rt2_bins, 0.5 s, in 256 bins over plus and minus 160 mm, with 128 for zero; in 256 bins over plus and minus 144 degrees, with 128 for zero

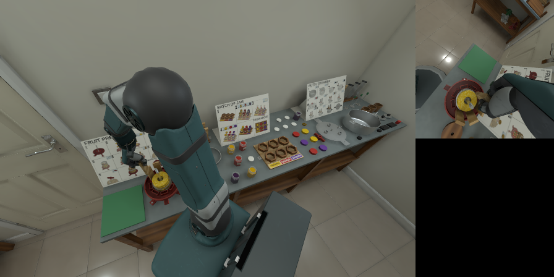R 430 -22 311, -34 -44 -83, 59 58 -56, 0, tips 20 52 118, 23 53 77, 5 53 80. Base. Head -53 49. Camera -13 111 902, 40 -53 -75, -80 -60 0

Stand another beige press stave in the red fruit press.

0 137 136 49 127 128 139 255 128 128 128 128 128 128 128 128 128 128 128 128 128 128
